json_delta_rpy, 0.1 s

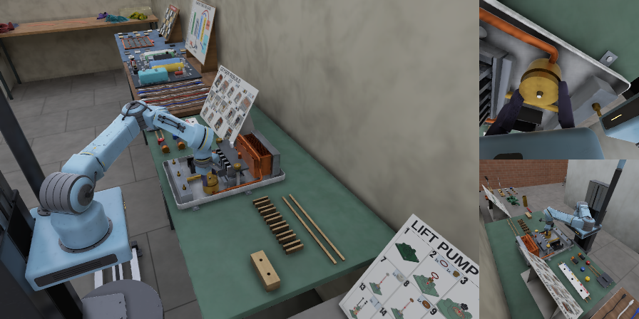R 490 37 57, 0 -1 -100, -76 -65 0, 55. Base. Camera 284 -844 772, 30 77 -57, 92 -38 -3

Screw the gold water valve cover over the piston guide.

{"arm": {"position": {"x": 0.0, "y": 0.0, "z": -0.5}, "grip": 0.98}}
